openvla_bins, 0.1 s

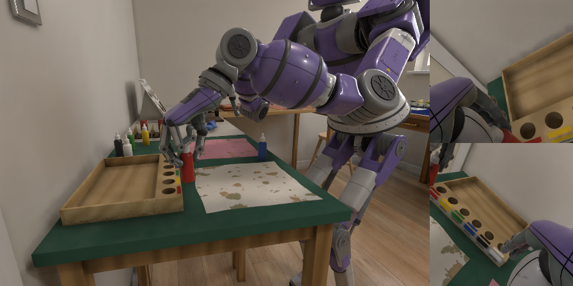R 16 -89 736, 3 96 27, -92 13 -38, 96, tips 15 -12 123, 23 106 124, 6 106 125, -10 40 66. L -57 29 471, 4 96 27, 92 -14 36, 20, tips 16 -29 124, 24 -64 125, 7 -63 125, -10 -43 56. Base. Camera 259, -3 -96 -26

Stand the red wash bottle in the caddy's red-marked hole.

128 128 128 128 128 128 255 128 128 128 128 128 128 128 128 128 128 128 128 119 131 130 127 131 128 14 128 128 128 128 128 128 128 128 128 128 128 128 128 128 128
